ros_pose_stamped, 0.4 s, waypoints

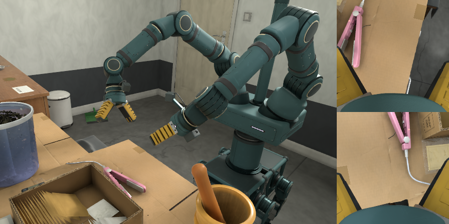R 718 -175 153, 27 50 -82, 95 -2 30, 87. L 659 8 159, 18 -65 -74, -98 -14 -11, 87. Camera 1109 463 520, -65 -65 -40, -72 69 6
right_pose: {position: {x: 0.7180, y: -0.1753, z: 0.1530}, orientation: {x: -0.656, y: -0.694, z: -0.286, w: 0.077}}
right_gripper: {position: 0.0871}
left_pose: {position: {x: 0.6585, y: 0.0077, z: 0.1594}, orientation: {x: 0.693, y: -0.624, z: 0.303, w: 0.196}}
left_gripper: {position: 0.0870}

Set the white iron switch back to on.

right_pose: {position: {x: 0.7056, y: -0.1835, z: 0.1620}, orientation: {x: -0.656, y: -0.696, z: -0.283, w: 0.074}}
right_gripper: {position: 0.0872}
left_pose: {position: {x: 0.6585, y: 0.0079, z: 0.1590}, orientation: {x: 0.692, y: -0.625, z: 0.303, w: 0.199}}
left_gripper: {position: 0.0872}
